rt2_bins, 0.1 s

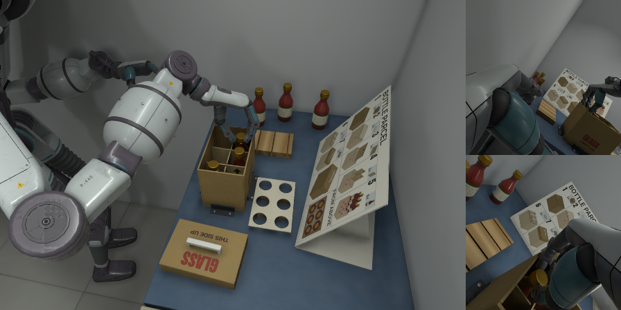R 661 -282 162, 14 -30 -94, 98 -8 17, 22, tips 22 34 153, 32 81 155, 5 72 155. L 407 46 144, 29 -91 -28, -94 -23 -24, 119, tips 21 13 152, 30 -130 154, 6 -130 154. Camera 528 -943 776, 11 69 -72, 98 -20 -3

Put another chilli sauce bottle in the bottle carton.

0 128 128 128 128 128 128 188 128 127 128 128 129 128 128 131 128 128 128 128 128 128 128 0 128 128 128 128 128 128 128 128 128
